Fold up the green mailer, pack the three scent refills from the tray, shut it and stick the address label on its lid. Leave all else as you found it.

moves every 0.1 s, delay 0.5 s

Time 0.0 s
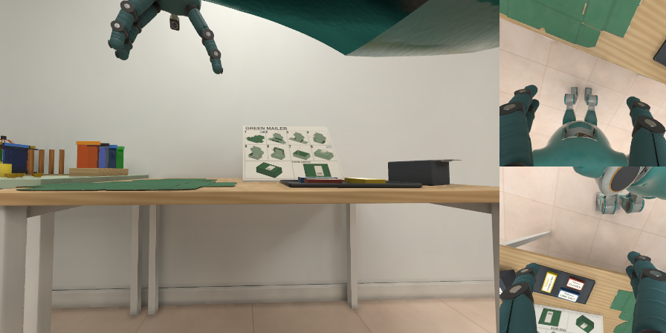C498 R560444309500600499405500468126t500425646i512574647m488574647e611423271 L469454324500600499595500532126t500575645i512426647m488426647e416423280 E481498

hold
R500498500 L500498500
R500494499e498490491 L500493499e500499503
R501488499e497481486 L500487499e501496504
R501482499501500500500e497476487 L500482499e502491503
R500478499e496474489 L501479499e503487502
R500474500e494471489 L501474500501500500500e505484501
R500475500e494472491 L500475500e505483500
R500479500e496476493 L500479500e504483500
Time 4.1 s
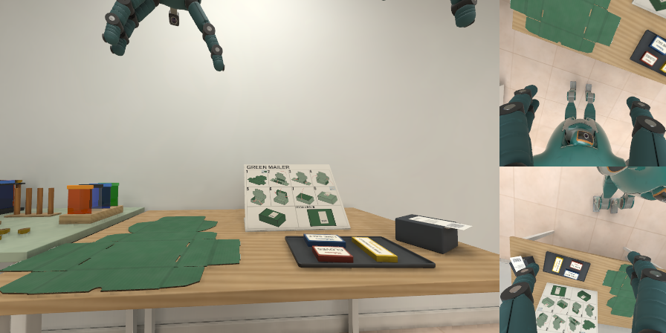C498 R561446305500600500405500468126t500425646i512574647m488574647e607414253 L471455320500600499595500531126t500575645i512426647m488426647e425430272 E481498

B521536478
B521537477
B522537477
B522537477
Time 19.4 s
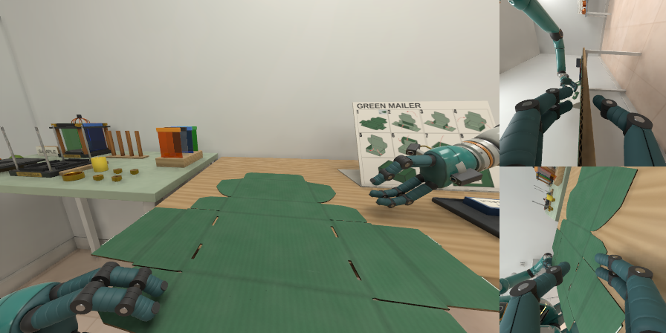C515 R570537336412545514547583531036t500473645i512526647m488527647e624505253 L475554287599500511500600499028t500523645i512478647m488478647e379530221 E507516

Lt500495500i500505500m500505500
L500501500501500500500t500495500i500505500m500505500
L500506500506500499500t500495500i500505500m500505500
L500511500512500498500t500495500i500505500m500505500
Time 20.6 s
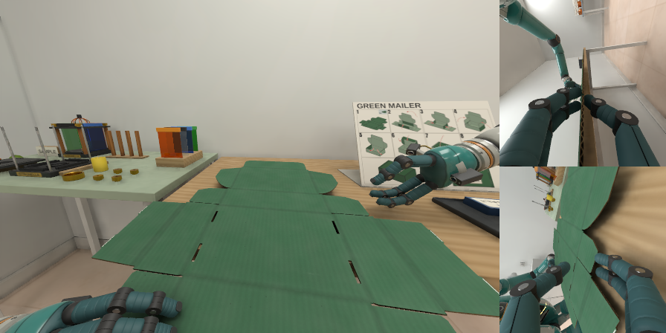C515 R570537336412545514547583531036t500473645i512526647m488527647e624505253 L477559287599495511503598520000t500508645i512491647m488491647e386536219 E507516

hold
hold
R484500502
R468500504501500499500
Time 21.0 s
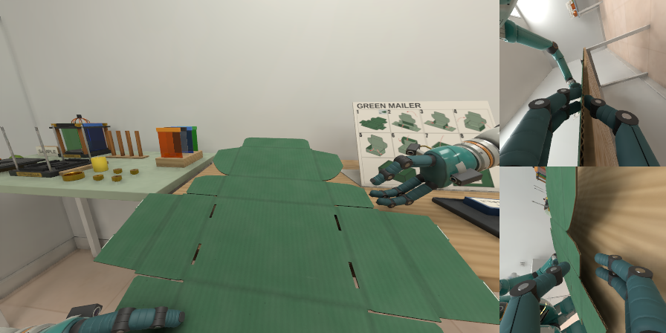C515 R570537336412545514547583531036t500473645i512526647m488527647e624505253 L477565288599490509506591541000t500507644i512492646m488492646e392541221 E507516

R460500505502500499500
R461499505t500504500i500495500m500496500
R462499504501500500500t500505500m500495500
R465499504t500505500i500494500m500495500
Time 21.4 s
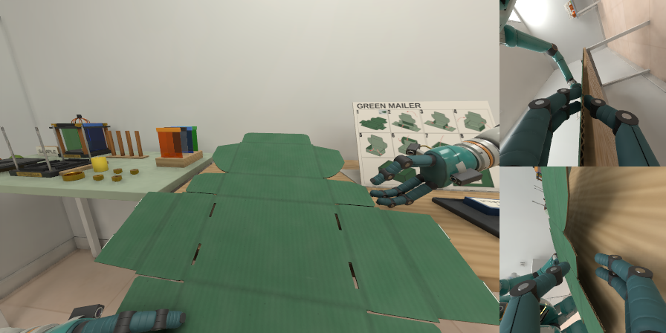C515 R570537336412545514547583531036t500473645i512526647m488527647e624505253 L477565289599489509506590543000t500507644i512492646m488492646e393542221 E507516

R478500502501500500500t500505500i500494500m500495500e496500506
R493500501t500505500i500494500m500499500
Rt500505500i500494500m500501500
Rt500505500i500494500
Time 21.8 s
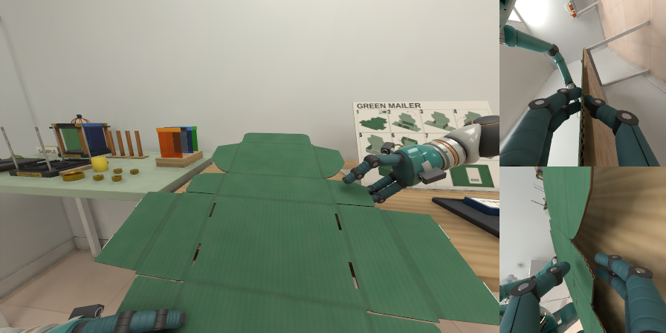C515 R554537338412546514548582532035t500474645i512525647m488526647e621508256 L477565288599489509506590543000t500507644i512492646m488492646e393542221 E507516

R500500500t500505500i500494500
Rt500505500i500494500
Rt500505500i500494500
Rt500505500i500494500
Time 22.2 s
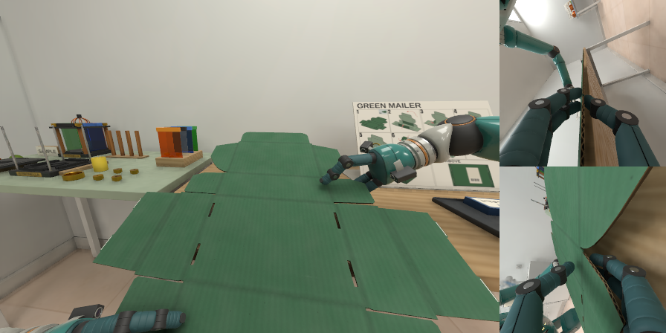C515 R545537339412546515548581533022t500480645i512518647m488521647e618508259 L477565288599489509506590543000t500507644i512492646m488492646e393542221 E507516

Rt500505500i500495499
Rt500501500i500498499m500499500
Rt500509496i500491496m500492498
Rt500518490i500483492m500484495
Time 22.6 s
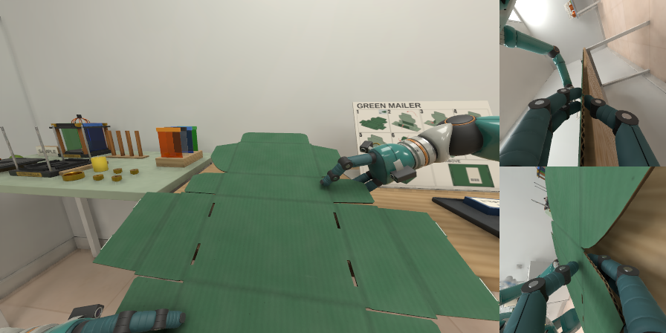C515 R545537339412545515548581533013t500486645i512511647m488522647e618508259 L477565288599489509506590543000t500507644i512492646m488492646e393542221 E507516

R500500500501500500500t500524485i500478488m500481493 L500499500498500500500
R500501500504499501500i500477488m500489496 L500496499491500501500
R501502501508498501500t500523487i500474486m500495499 L499492497483500502500
R500502500509497502500t500522487 L499488496479500503500
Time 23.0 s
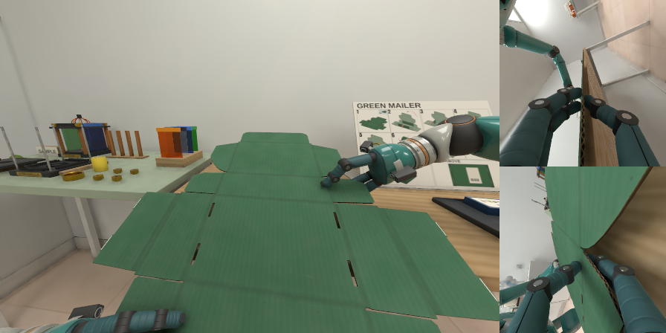C515 R545537339412545515548581533008t500490646i512508647m488522647e618508259 L477565288599489509506590543000t500507644i512492646m488492646e393542221 E507516

R500501499510497502500 L499488496478500503500e478483502
R500501499510496502500i500473485 L500488497479500503500e479482506
R500501499510496502500 L500487499479500502500i500507497m500512495e480482508
R500501499510496502500 L500487500478500502500
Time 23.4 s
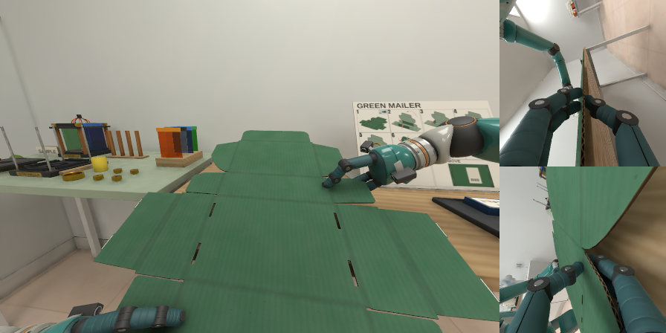C515 R544537339412544516546580537000t500494643i512507647m488510643e618509258 L477564288599491510505594535000t500507644i512493646m488492646e392541221 E507516

R499503498509495502500i500471484m500497499 L500488500478500503500
R498502498509495502500 L501487502479500503500
R498503497510495502500 L502487503479500502500i500504498m500514494
R498503496510494502500t500521488i500469483m500499500 L502487504478500502500e485478523
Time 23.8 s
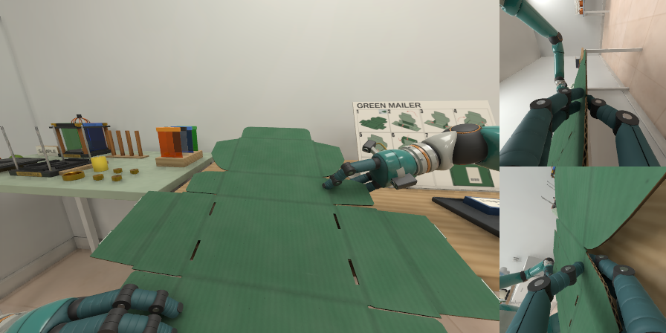C515 R545537339410539518542575550000t500494644i512508648m488510644e618512257 L477559287599499511500600503000t500508644i512495645m488491646e383534221 E507516

R497503496510494501500t500520488i500468482 L502488505478500502500i500502499
R496503496509494501500 L502488507478499503500e490482521
R496504495509494501500 L502489507478499503500e493485520
R496503495510494501500i500467481 L502489508478500502500
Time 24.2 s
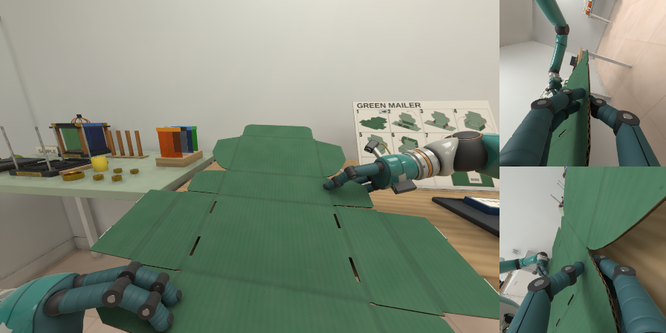C515 R545538339408534518538569562000t500495643i512510648m488509643e616515256 L477554287599508510495596471000t500509645i512496645m488490647e375525226 E507516

R497503495510494501500 L502489509478500502500
R497503495509493500500 L503490509478500503500e497488521
R497503495509493500500 L503491509478500503500i500501500e499489520
R497503495509494500500t500519489i500470483m500496499 L502492510479499502500e500489521
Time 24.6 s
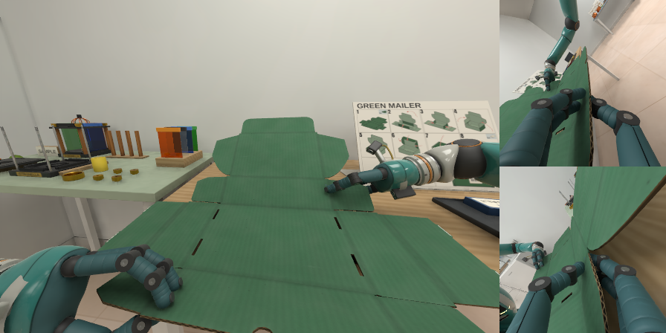C515 R545539338406531516532560573000t500495643i512510648m488510644e614518255 L477549288599515506492581442000t500509645i512496645m488490647e369516235 E507516

R497503495510494500500 L502493510479499502500e501492518
R497502494511494499500 L502495509481500502500e503496517
R497498493513494498500 L502496509483500502500
R497499492514494498500 L502498509484500502500
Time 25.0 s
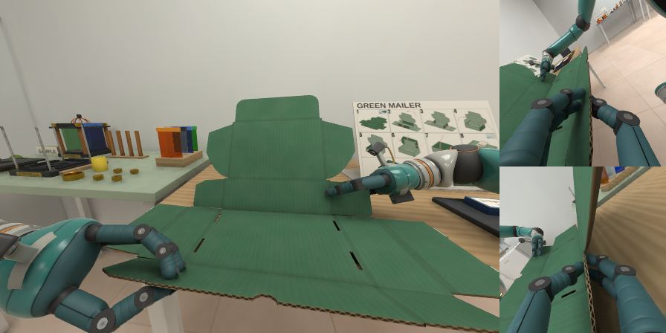C515 R545540337405528513526549583000t500495643i512508647m488511644e613520255 L478545291598520500488558419000t500509645i512496645m488490647e367509244 E507516

R497499492514494498500 L502499509484500502500e504499513
R497499492514495497500 L502499508484500502500e505503510
R497499492515496497500 L502499508485500502500e505502511
R497500491515498497500 L502500508485500502500
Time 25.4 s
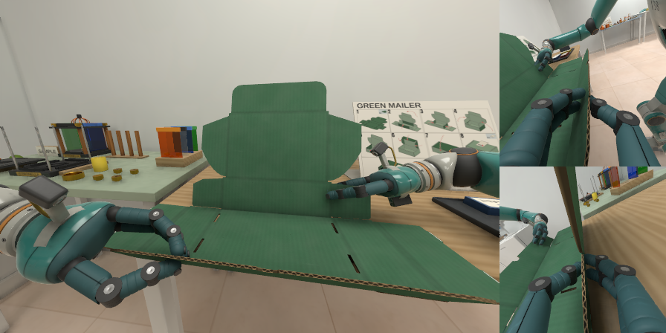C515 R545541335404527510520535591000t500495644i512508647m488511645e612521255 L478542294597523494487532406000t500509645i512496645m488490647e367505251 E507516

R497501491515499496500 L502501509484499502500
R497501491515499497500 L501502509484499502500e506504511
R497501491515499497500 L501503508484500502500t500485493i500501500m500514493e507508508
R497502491515499498500 L501503508484500502500e508507509
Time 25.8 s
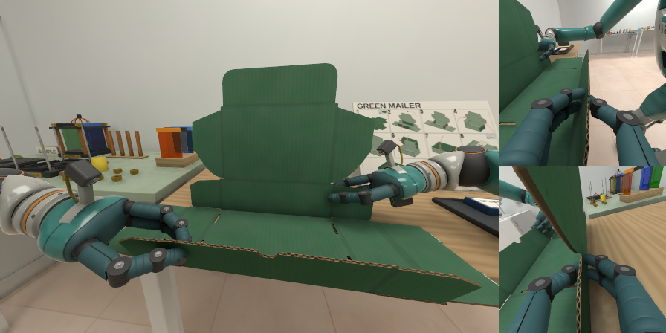C515 R544540332405529510515514598000t500495644i512507646m488511645e612523253 L478542297596525488486508401000t500509645i512496645m488490647e368505257 E507516

R497503492516499498500 L501504508484500502500
R497504492516499498500 L501505508484500502500
R497504492515499497500 L501506508484500503500e507507509
R497505492515499497500 L500507507484500503500e508511507
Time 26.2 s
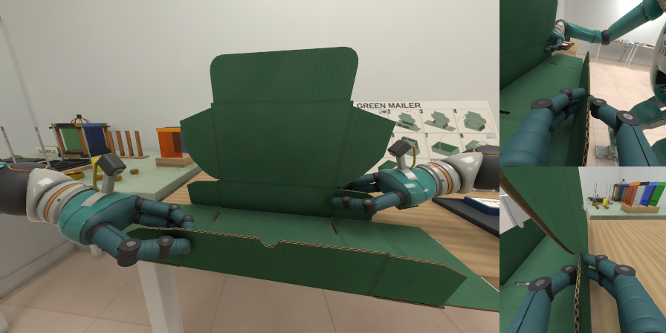C515 R544540329406530517515492599000t500495644i512507646m488511645e614524247 L479541300596524483486485402000t500509645i512496645m488491646e370505261 E507516

R497505493514499498500 L500507506485500502500
R497504496509500499500 L500507504491500502500
R498502498503500499500
hold
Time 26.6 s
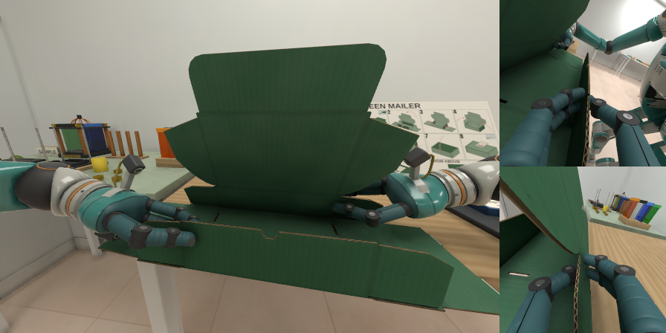C515 R543541326407529523514468594000t500495644i512507646m488511645e615528240 L479542303595522477487462408000t500509645i512495646m488490646e373507266 E507516

R498501500
R498501501498499500500 L499505498501500500500
R499499503492499501500 L499503496507500499500
R499498506486500501500 L498502493514500499500
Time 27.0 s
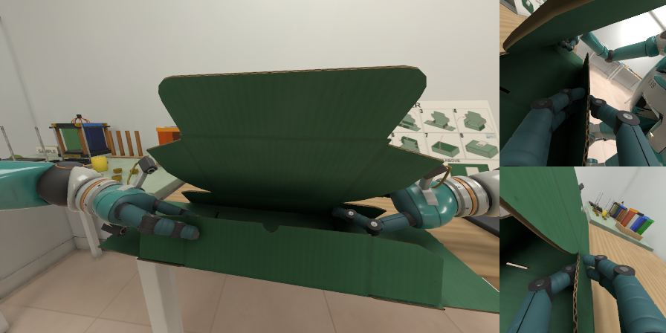C515 R543542324408527528513453587000t500494644i512506646m488512645e614531234 L480542306594521474488447416000t500509645i512495646m488491646e376509268 E507516

R500497508483500501500 L498501491518500498500
R501498509482500501500 L498501491519501498500
R501498509482500501500 L498501491520501498500
R501499509483500502500e500488518 L499502491520500498500
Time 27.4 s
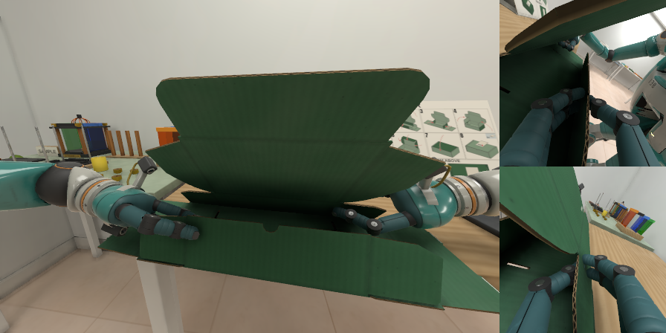C515 R543542324408527527513455588000t500494644i512506646m488512645e614531235 L480542305594521474488449415000t500509645i512495646m488491646e376509268 E507516

R501499509483500502500e499489518 L499502491519500498500
R501500509483500502500 L499502491519501498500
R501501509483500503500 L499502491519501497500
R501501509483501503500t500516491i500479489m500496499 L499502492519500497500t500490495m500512495
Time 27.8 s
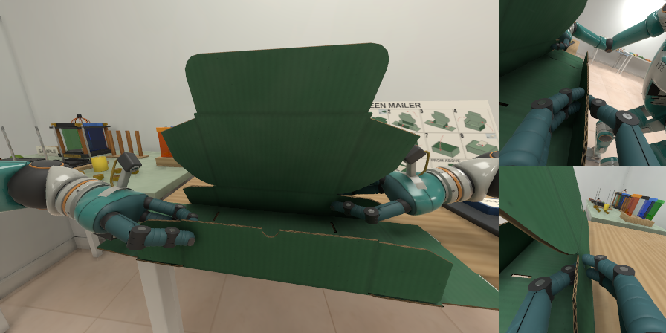C515 R543541327407530520514479597000t500494644i512506646m488512645e615527242 L479541302595524480487474404000t500508645i512495646m488490646e373509263 E507516

R502501508484503503500t500506497i500493497m500499499 L499503491519500498500t500497499i500501500m500504499e497504483
R502502507484505502500t500499500i500501500m500501500 L498503491519500498500t500501500i500499500m500499500e498505483
R501503507484505502500t500498500i500502500m500502500 L498503492519500497500t500502500i500498500m500498500e499508481
R501503507485505501500t500497500i500503500m500503500 L499503493518500497500t500503500i500497500m500497500e501509482
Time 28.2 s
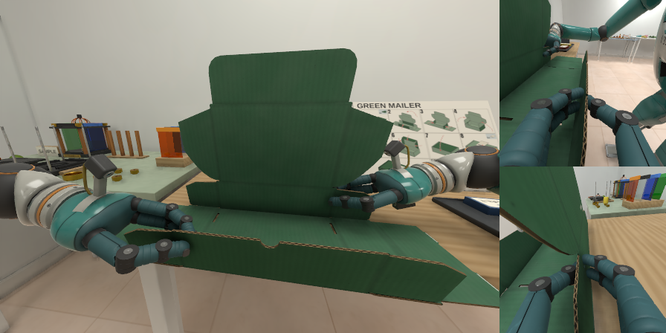C515 R543541330405530511514506599000t500494644i512506646m488512645e614523249 L479541298596525487486502401000t500508644i512494646m488490646e371510256 E507516

R500502504491503501500t500496500i500503499m500505500 L500502495511500499500t500504500i500496500m500496500e502506489
R503501501497501500500t500485500i500515499m500513501 L500497498t500504500i500495500
R521500497t500478500i500522499m500521501 L500479495498500502500t500512500i500487500m500489500
R541498495t500480501i500522500m500518501 L502462494494500504500t500516500i500483500m500486500
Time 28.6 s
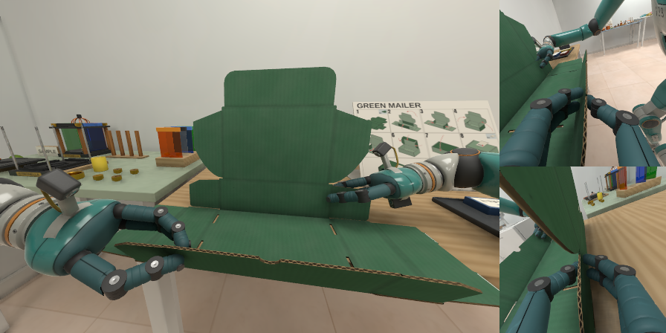C515 R544541334404528509518531593001t500493645i512508647m488513645e612522254 L478542295597523494487531406001t500509645i512493646m488489647e369512248 E507516

R551498495502500500500t500487501i500513501m500510501 L508465505492499509500m500489500
R549499498503499499500i500505501m500501501 L513477521491497513500
R537501506507498495500m500499500 L516488531490497515500e508470552
R523503513512497492500 L517496533490496515500e517483550
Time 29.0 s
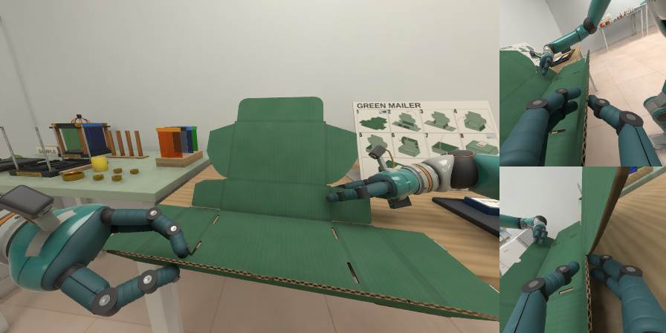C515 R546542335404528509520542588019t500483645i512517646m488521646e611521256 L478541293597522498488543411010t500514645i512488646m488485647e369514243 E507516

R511504516515496491500 L520503529490496516500e522490548
R504504517515495491500 L525508523490496516500
R501505519515496491500 L530514518490496516500
R501506519515496491500 L532521514491496515500
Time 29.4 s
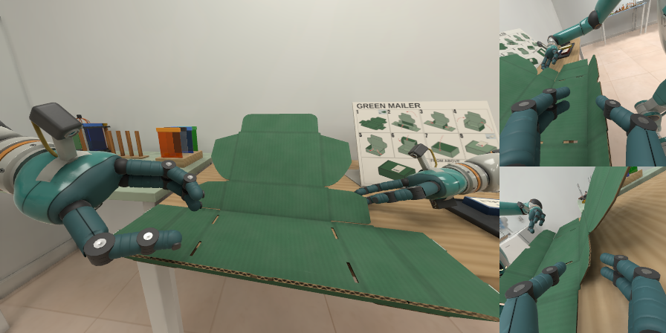C515 R566541334405529510521538590050t500466646i512533647m488534647e616518253 L482529298593537496484530406038t500528645i512473646m488473647e366498256 E507516

R501505518515496491500 L530531511493497512500
R501504517514497491500 L525537509495498508500
R501503510509498494500 L514525505497499505500
L504508501
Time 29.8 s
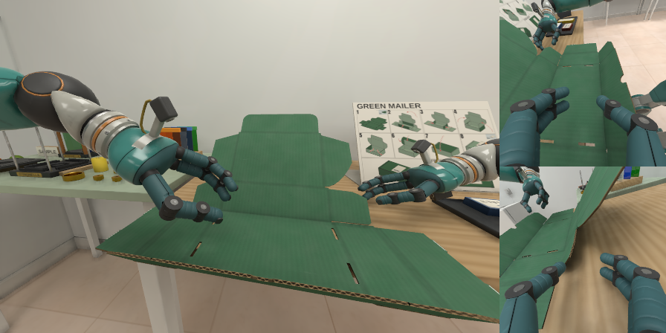C515 R571544341409539511519515597050t500466646i512533647m488533647e615514259 L492532309581558493484512402039t500529645i512472646m488472647e375493277 E507516

R500500500
hold
L500500500
L500503500
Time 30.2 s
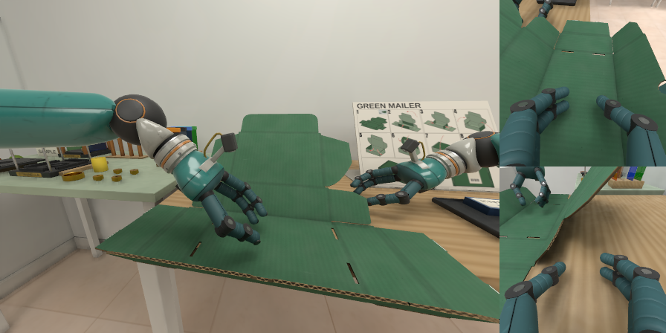C515 R572546348414548516514492599050t500466646i512533647m488533647e612512265 L503546313571569490486500401039t500529645i512472646m488472647e391500291 E507516

L500506500
L500507500
L500507500
L500507500
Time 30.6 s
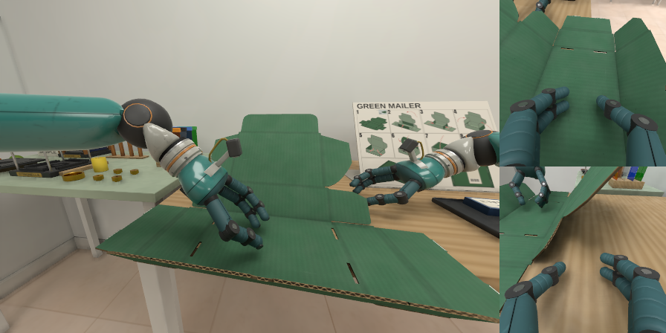C515 R572546349414549516514491599050t500466646i512533647m488533647e611511265 L504547313571570490486500401039t500529645i512472646m488472647e393501292 E507516

L500508500
L499508499m500498501
hold
Lm500497502
